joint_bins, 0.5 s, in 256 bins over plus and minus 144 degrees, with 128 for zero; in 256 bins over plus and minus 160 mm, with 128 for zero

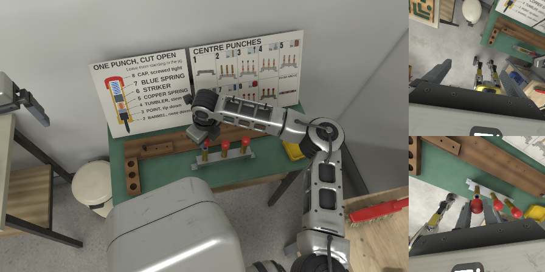R joints 92 32 -91 88 92 -90 -155, 492 -138 203, 1 0 -100, 51 -86 0, 26. L joints 144 23 -127 50 -46 114 -161, 472 254 540, 0 0 -100, 0 -100 0, 110. Torso joints 467. Base. Camera 102 -10 1024, 44 -14 -89, -31 -95 0

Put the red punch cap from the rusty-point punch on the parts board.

128 128 128 128 128 128 130 0 128 128 128 128 128 128 128 255 128 128 128 128
